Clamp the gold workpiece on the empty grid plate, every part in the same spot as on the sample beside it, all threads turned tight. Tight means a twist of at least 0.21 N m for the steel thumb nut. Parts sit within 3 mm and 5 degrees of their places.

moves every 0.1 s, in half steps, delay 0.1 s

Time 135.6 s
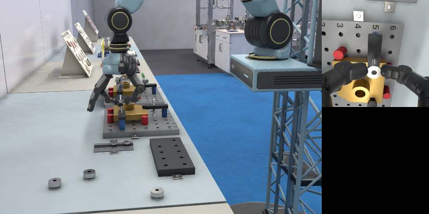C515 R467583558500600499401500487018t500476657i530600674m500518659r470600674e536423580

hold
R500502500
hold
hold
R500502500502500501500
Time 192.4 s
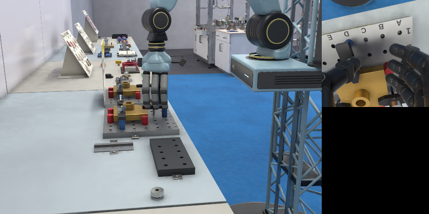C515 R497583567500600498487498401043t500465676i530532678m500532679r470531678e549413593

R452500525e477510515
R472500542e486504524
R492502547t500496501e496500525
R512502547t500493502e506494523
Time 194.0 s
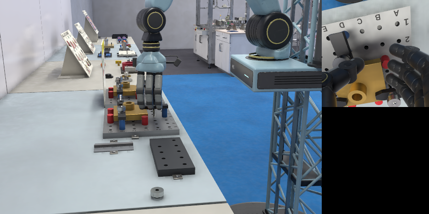C515 R491583567500600497487497401039t500470675i530532678m500532679r470531678e548414592

R486500546e492500525
R504500549t500495501e503496526
R521502547t500491502e511492523
R539502533t500489502e518490513
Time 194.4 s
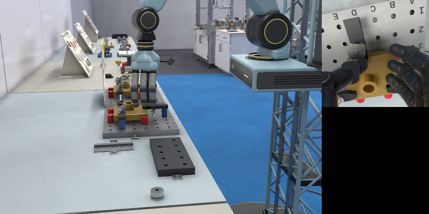C515 R488583575499600497488497401034t500475674i530532678m500532679r470531678e545414596

R555504516t500488502e522490504
R551502492t500494501e522490496
R537500476e517492488
R520500465t500501500e507498481
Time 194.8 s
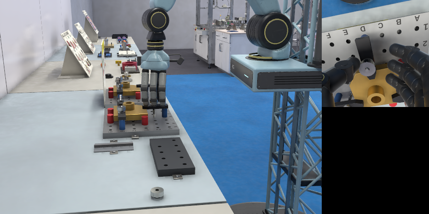C515 R497583577499600497488497401047t500461676i530532678m500532679r470531678e550412598

R505500458t500502500e499502479
R486500457t500505500e490508479
R467500463t500507499e481512484
R453500483t500507499e474514494
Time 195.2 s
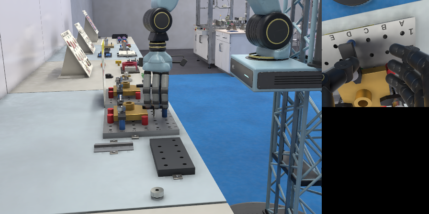C515 R498583569500600498487498401048t500460677i530532678m500532679r470531678e550412594

R436500504t500508499e472512506
R453502530e478510518
R478502545e487504525
R499500547t500496501e500496527
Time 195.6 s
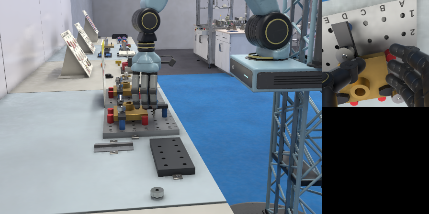C515 R488583570500600497488497401036t500473675i530532678m500532679r470531678e545415593

R512500547t500492502e508494524
R531500540t500487503e515490519
R548502533499500497500t500482504e520488514
R557508533495502497500t500477505
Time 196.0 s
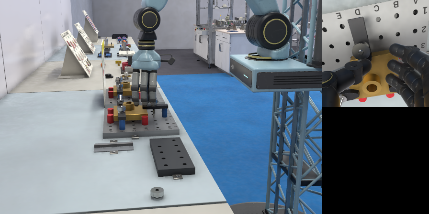C515 R488582576498600496489496401026t500482672i530532678m500532679r470531678e547414598

R564510537491504496500t500472506
R559516530t500467508
Rt500468506
Rt500494501
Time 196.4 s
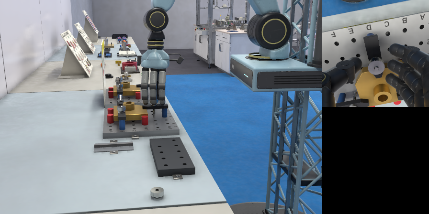C515 R497583582498600492489492401049t500460677i530532678m500532679r470531678e549412603

Rt500508499
R501498503498500499500t500512499
Rt500509499
Rt500505499
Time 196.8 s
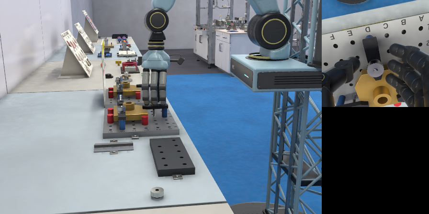C515 R497584581499600491488491401046t500462677i530532678m500532679r470531678e549412604

Ri500496500m500495499r500497500
Rt500505500i500495500m500494500r500495500
Rt500505500i500495500m500494500r500495500
Rt500505500i500495500m500495500r500495500
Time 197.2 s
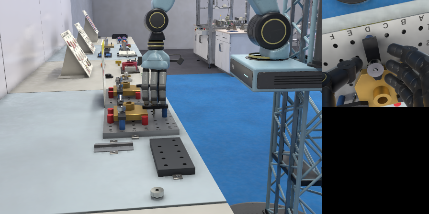C515 R496584581499600491488491401037t500467676i530528678m500528678r470528678e549412604

Rt500505500i500495500m500494500r500495500
Rt500505500i500495500m500494500r500495500
Rt500505500i500495500m500495500r500495500
Rt500505500i500495500m500499500r500495500
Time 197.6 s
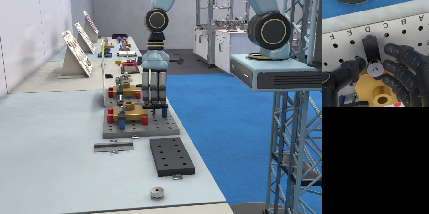C515 R496584581499600491488491401026t500473676i530522678m500522679r470522678e549412604

Rt500505500i500495500r500495500
Rt500505500i500495500r500495500
Rt500499500i500495500r500495500
Rt500499500i500495500r500495500
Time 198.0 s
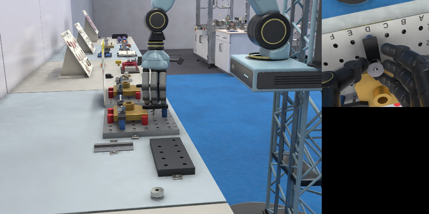C515 R496584582499600491488491401022t500477676i530516678m500523679r470517678e549412604

Ri500495500r500495500
Ri500495500r500495500
Ri500495500r500495500
Rt500501500i500499500m500498500r500499500
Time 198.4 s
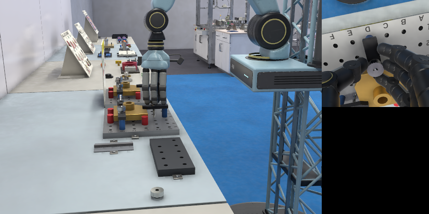C515 R496584582499600491488491401024t500476676i530511678m500522679r470511678e549412604

Rt500509497i500497498m500494498r500497498
Rt500513495i500496497m500492497r500496497
R500500500500522500500i500496498
R500500496500560500500t500513495i500497498m500491497r500496498
R500500491500586500500t500515494i500496498m500488496r500494498
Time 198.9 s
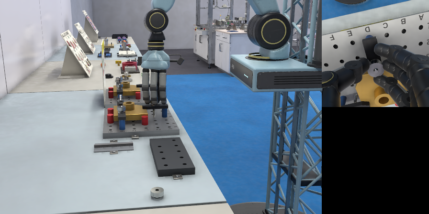C515 R496584582499600491482491402020t500479675i530506676m500522678r470508677e549412604

R497500492500590500500t500517493i500496498m500487496r500491497
R495500493500586500500t500519492i500495499m500486496r500487495
R493500496500584500500t500522490i500495498m500485495r500484493
R493500496500582500500
